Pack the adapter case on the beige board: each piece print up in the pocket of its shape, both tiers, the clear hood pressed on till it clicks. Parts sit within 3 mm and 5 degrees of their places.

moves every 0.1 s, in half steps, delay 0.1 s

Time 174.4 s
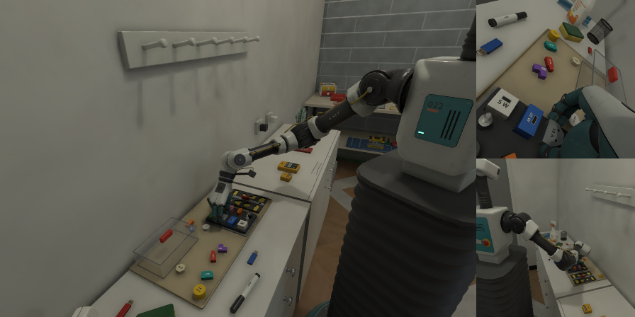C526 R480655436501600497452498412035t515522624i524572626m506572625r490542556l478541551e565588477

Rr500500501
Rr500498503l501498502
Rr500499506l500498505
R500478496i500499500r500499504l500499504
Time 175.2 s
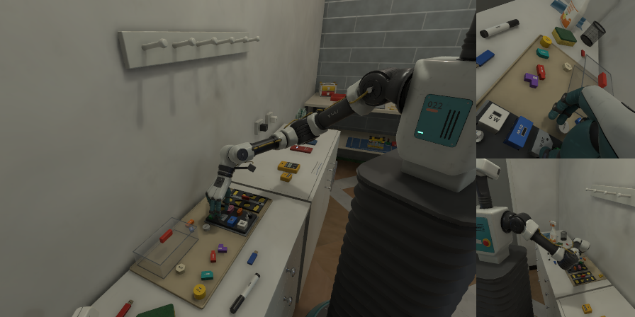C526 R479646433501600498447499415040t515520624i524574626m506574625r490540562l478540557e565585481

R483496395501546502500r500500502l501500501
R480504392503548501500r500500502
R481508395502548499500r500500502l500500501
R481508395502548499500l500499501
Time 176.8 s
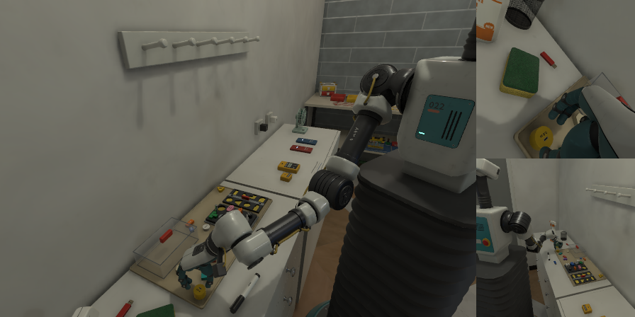C526 R466651362500600500401500510040t515520624i524574626m506575625r490540566l479539559e563597395

hold
hold
R502512499500494500500t500498500i500502500m500501500
R503526501500490500500
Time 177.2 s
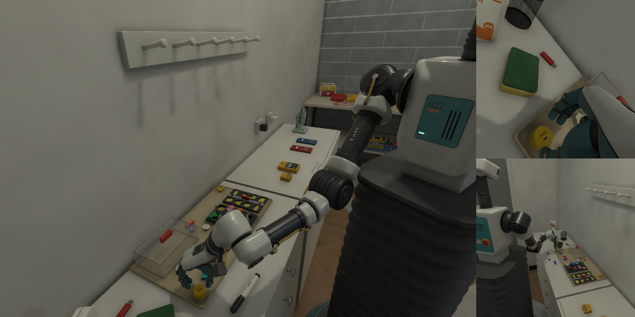C526 R466651362500600500400500510040t515520624i524574626m506575625r490540566l479539559e563597395

R503528503500492500500
R503520501
R504510498
hold
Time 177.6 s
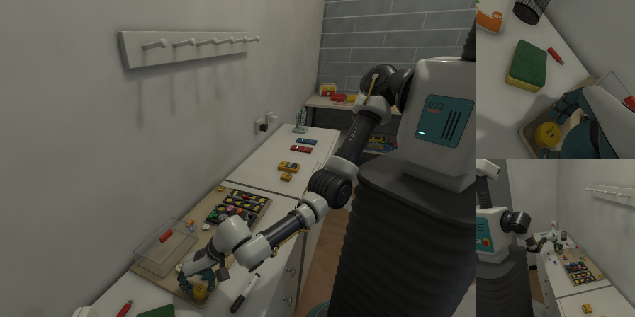C526 R466657363500600500400500505043t515518624i524576626m506575625r490540566l479539559e563598396

hold
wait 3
Rt500506500i500494500m500495500
hold
Rt500505500i500494500m500495500
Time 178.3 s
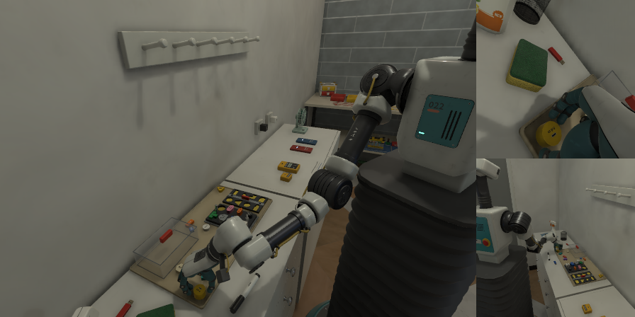C526 R466657362500600500400500505040t515519624i524574626m506574625r490540566l479539559e563598396

Rt500505500i500494500m500495500
Ri500494500m500495500
Rt500499500i500499500m500497500
Rt501506499i499497499m500498499r500500499
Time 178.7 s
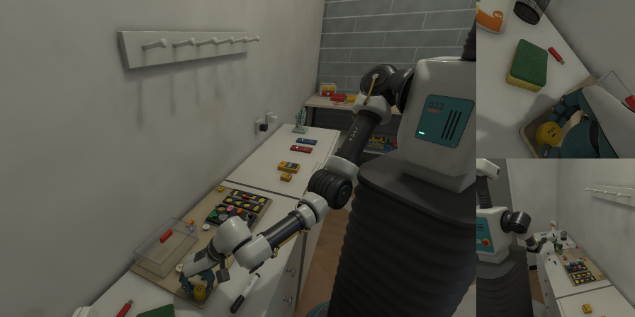C526 R466657362500600500400500505030t515524625i524568626m506568626r490540566l479539559e563598396

Rt501513497i499495498m500496498r500500497l501501498
Rt502517496i499493498m500494498
Rm500494498r500500497l501500497
R503484512500498500500t501515496i499491498m500493497r500500497l500500498
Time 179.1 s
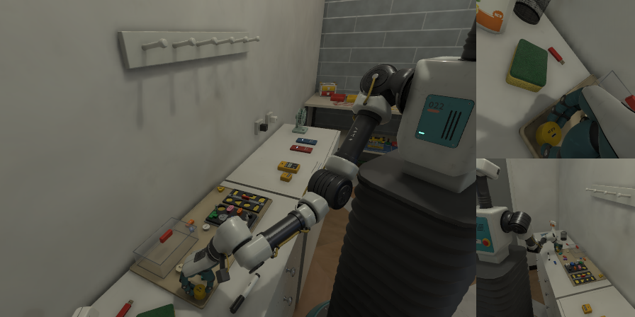C526 R466657362500600500400500505028t515525624i524568625m506568625r491540564l479540558e563598396

R505466533l500500498
R509458559500498500500r499500497l500500498
R514468583500496500500
R514478598501496502500r500500497l500501498
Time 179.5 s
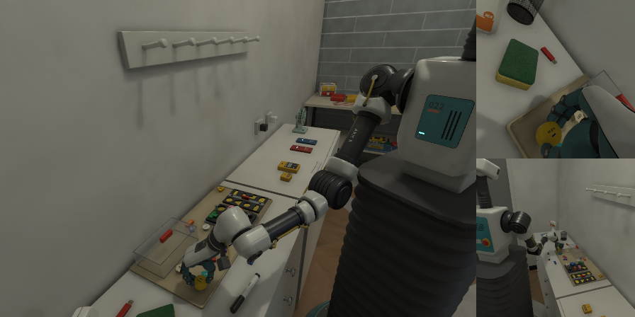C526 R467652369500600500400500504028t515525624i524567625m506567625r490540561l479540555e565601401

R514482602501496502500
R514482602500496500500r500501498l500501498
R513484601500496500500
R513484601500496500500
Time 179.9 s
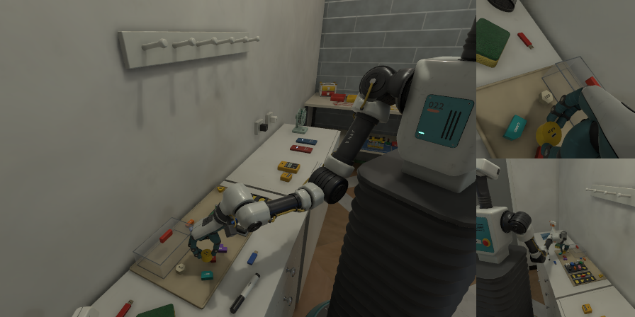C526 R469649390499600500400499501028t515525624i524567625m506567625r490540558l478541553e569608418

R514484602500496500500m500494498r500501499l500501499
R514482602500496500500
R514482602500496500500
R514484602500496500500r499501499
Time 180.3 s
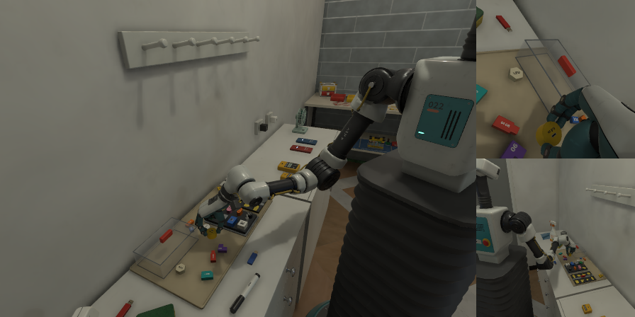C526 R472646411499600500400499498028t515525624i524567625m506568625r490541557l478542551e572609440

R514484602500496500500
R514484602500496500500
R512482603500496500500
R511486601500496500500
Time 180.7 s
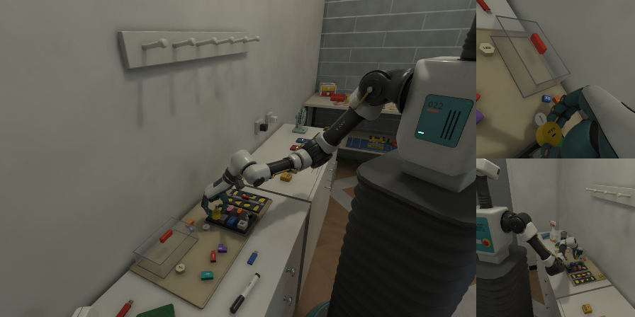C526 R474643433499600500400499495028t515525624i525567625m506568625r490542556l478542551e573600467

R513494601501496502500
R511516580501496502500
R505548545
R502554516
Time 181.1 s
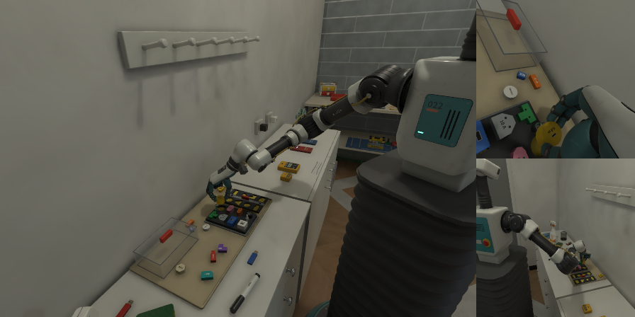C526 R477644454498600500400498491028t515525624i525567625m506568625r489542556l478542551e574581490

R503532501
hold
hold
hold
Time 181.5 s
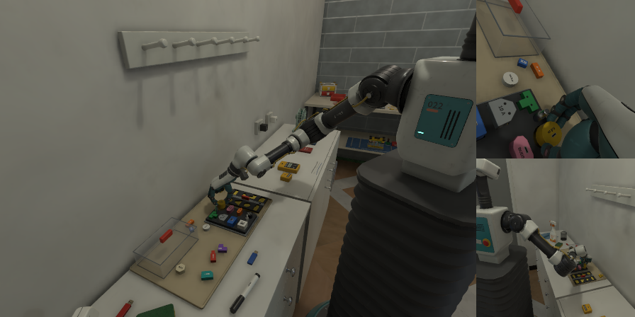C526 R477651456498600500400498491028t515525624i525567625m506568625r489542556l478542551e576586487

R497502499498502496500
R497508499498502494500
R499512498
R501512497
